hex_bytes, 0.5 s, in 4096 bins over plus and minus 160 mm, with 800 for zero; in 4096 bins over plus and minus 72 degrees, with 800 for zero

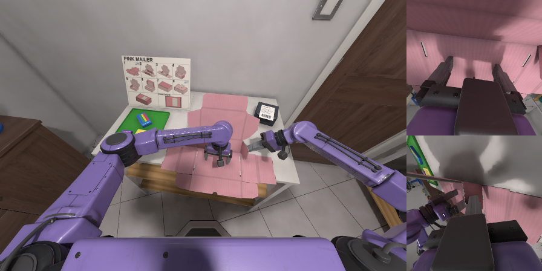R 222 540 347, -71 70 11, 70 71 -9, 0. L 67 595 319, 0 100 0, 98 0 -21, 94. Base. Head 0 52. Camera 610, 0 79 62, 100 0 0

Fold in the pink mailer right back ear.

81F6D29567FB805807FFB800800800800800800000800800800800800
